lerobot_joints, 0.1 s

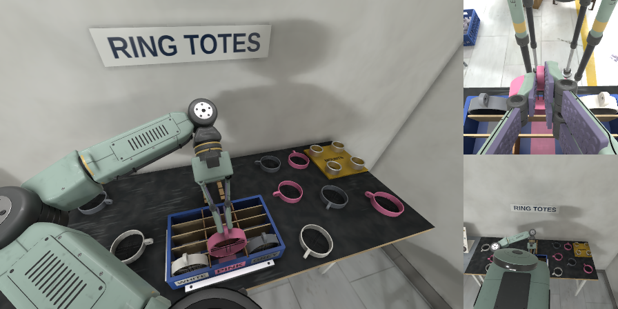R joints -57 99 76 120 23 111 100, 434 -46 195, -79 -5 -62, -3 100 -5, 7. Torso joints 611. Base. Head -13 40. Camera 239 -19 550, 75 -17 -64, -22 -97 0
{"j1.pos": -56.6, "j2.pos": 98.7, "j3.pos": 76.2, "j4.pos": 120.4, "j5.pos": 23.3, "j6.pos": 110.6, "j7.pos": 100.3, "grip.pos": 6, "t1.pos": 610.9, "forward.pos": 0.0, "left.pos": 0.0, "turn_left.pos": 0.0, "pan.pos": -13.0, "tilt.pos": 40.1}

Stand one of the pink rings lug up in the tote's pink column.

{"j1.pos": -56.6, "j2.pos": 97.3, "j3.pos": 78.0, "j4.pos": 121.0, "j5.pos": 25.7, "j6.pos": 109.9, "j7.pos": 101.0, "grip.pos": 0, "t1.pos": 611.2, "forward.pos": 0.0, "left.pos": -0.2, "turn_left.pos": 0.0, "pan.pos": -13.0, "tilt.pos": 40.1}
